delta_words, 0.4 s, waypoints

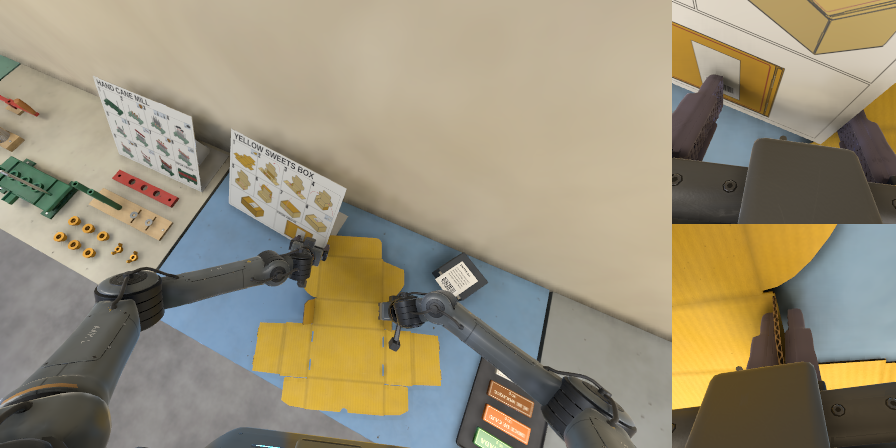R 165 921 48, -10 99 4, 99 11 -6, 8. L -83 893 272, 9 84 54, 95 9 -30, 94. Base. Camera 945, 0 93 36, 100 0 0

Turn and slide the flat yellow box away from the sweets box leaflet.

R right 15 down 5 near 11 cw 1 tipright 3 close 8 L left 16 down 5 away 11 ccw 1 close 1 B500500500
